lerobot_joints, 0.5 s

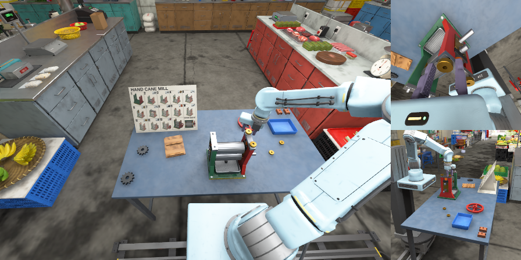R joints 64 44 74 121 147 -68 85, 460 -88 248, 0 -1 -100, -46 -89 1, 40. Torso joints 595. Base. Head 0 49. Camera 18 184 780, 65 0 -76, 0 -100 0
{"j1.pos": 64.2, "j2.pos": 43.6, "j3.pos": 74.3, "j4.pos": 121.3, "j5.pos": 146.5, "j6.pos": -68.1, "j7.pos": 84.8, "grip.pos": 56, "t1.pos": 595.5, "forward.pos": 0.0, "left.pos": 0.0, "turn_left.pos": 0.0, "pan.pos": -0.1, "tilt.pos": 49.3}

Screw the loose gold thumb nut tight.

{"j1.pos": 64.2, "j2.pos": 59.0, "j3.pos": 86.9, "j4.pos": 117.2, "j5.pos": 143.0, "j6.pos": -89.0, "j7.pos": 38.5, "grip.pos": 56, "t1.pos": 594.3, "forward.pos": -0.1, "left.pos": 0.0, "turn_left.pos": 0.0, "pan.pos": -0.1, "tilt.pos": 49.3}
